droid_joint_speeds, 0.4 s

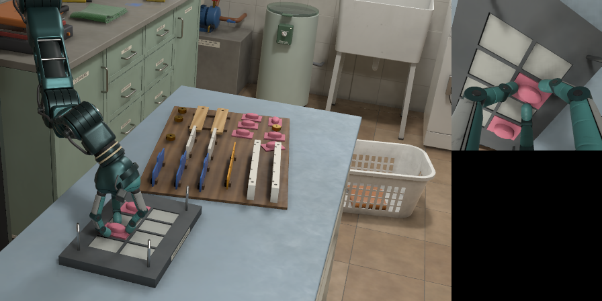R joints 72 47 68 31 -84 134, 314 -533 39, 3 -3 -100, -93 36 -4, 37, tips 0 -24 152, 26 15 153, -24 14 153. Torso joints 626. Base. Camera 374 -1712 800, 12 89 -44, 99 -10 8

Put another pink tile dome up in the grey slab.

[0.00, 0.00, 0.01, 0.00, 0.00, 0.00, 0.70, 0.000, -0.023, 0.003, 0.025, 0.014, 0.007, -0.028, 0.015, 0.007, 0.000, 0.000, 0.000, 0.000]
